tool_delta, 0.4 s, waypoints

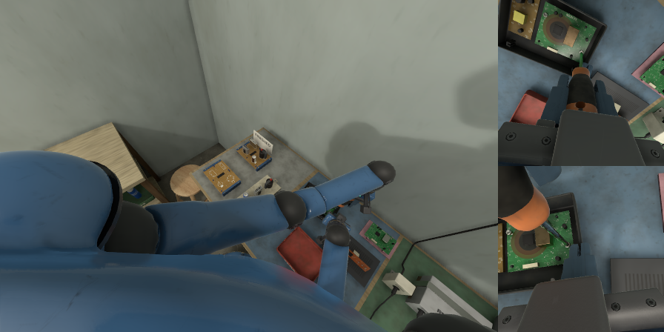R 403 777 239, 43 74 52, 76 1 -65, 2. L 403 656 270, 1 100 0, 90 -1 -43, 33. Base. Camera 1622, 0 83 56, 100 0 0

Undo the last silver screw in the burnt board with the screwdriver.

R500500500500500500498 L500500503500500467490 B500500500
